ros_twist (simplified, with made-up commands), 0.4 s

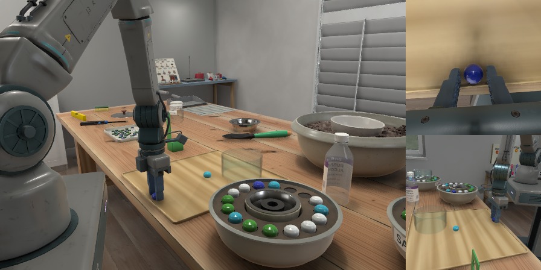R 287 325 21, 0 0 -100, 33 -94 0, 34. Camera 235 -447 398, 23 94 -27, 97 -25 -2

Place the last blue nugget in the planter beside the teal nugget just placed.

twist: {linear: {x: 0.000, y: 0.000, z: 0.000}, angular: {x: 0.00, y: 0.00, z: 0.00}}
gripper: {position: 0.000}
